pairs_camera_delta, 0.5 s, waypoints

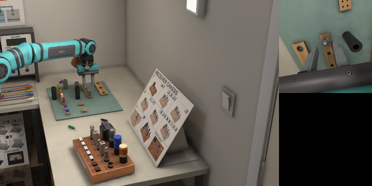R -281 -42 2137, 0 91 42, -94 14 -30, 33. Base. Camera 948, 0 -91 -42

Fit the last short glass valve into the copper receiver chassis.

position x=+1 y=+35 z=+16 | base forward=+0 left=+0 turn_left=+0.0
